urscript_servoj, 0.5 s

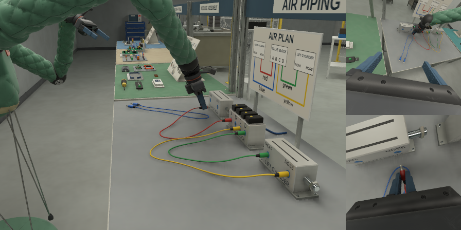R joints -57 134 31 100 -95 45 73, 846 -429 54, 32 -12 -94, -36 -93 0, 12. L joints 47 35 -27 144 -119 87 35, 578 60 319, 53 -66 -53, -72 -69 13, 110. Torso joints 656. Camera 102 -1423 434, 48 81 -32, 86 -51 0
servoj([-1.0035, 2.3369, 0.5413, 1.7536, -1.6618, 0.7906, 1.2828]) # right
rq_move(227) # right
servoj([0.8126, 0.6076, -0.4716, 2.5104, -2.0824, 1.5135, 0.6024]) # left
rq_move(0) # left
set_torso([0.656])

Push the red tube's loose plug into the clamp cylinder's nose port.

servoj([-1.0174, 2.3461, 0.5477, 1.7200, -1.6401, 0.7829, 1.2556]) # right
rq_move(255) # right
servoj([0.8114, 0.6083, -0.4709, 2.5095, -2.0818, 1.5120, 0.6009]) # left
